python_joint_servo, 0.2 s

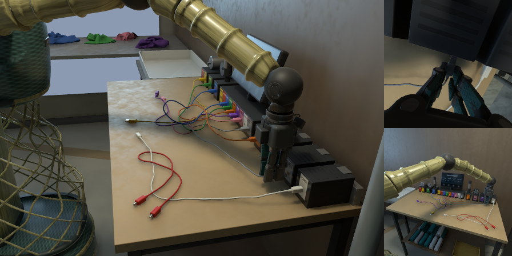R joints 105 15 -42 51 -139 64 127, 877 -686 45, 0 0 -100, 9 -100 0, 15. Torso joints 660. Base. Camera 564 -1401 523, 13 89 -43, 99 -13 2
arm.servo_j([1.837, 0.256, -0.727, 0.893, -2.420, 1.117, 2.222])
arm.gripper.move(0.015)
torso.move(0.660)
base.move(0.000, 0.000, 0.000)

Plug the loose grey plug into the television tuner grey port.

arm.servo_j([1.836, 0.256, -0.729, 0.887, -2.420, 1.122, 2.225])
arm.gripper.move(0.000)
